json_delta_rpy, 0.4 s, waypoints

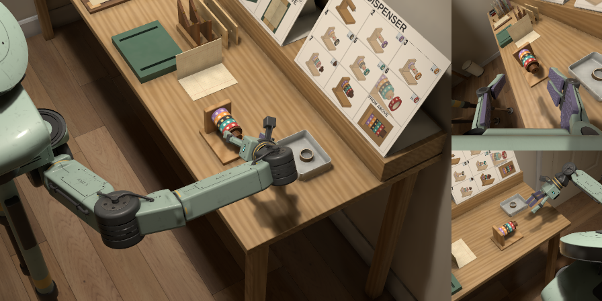R 669 -197 169, 17 83 -54, 82 -42 -39, 80. Base. Camera -11 -1215 1571, 34 55 -76, 85 -53 -1

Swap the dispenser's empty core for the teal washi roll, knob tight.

{"arm": {"position": {"x": -1.3, "y": -1.9, "z": 4.5}, "rotation": {"roll": -1.9, "pitch": -2.6, "yaw": 0.7}}, "base": {"forward": -0.2, "left": 0.0, "turn_left": 0.0}}
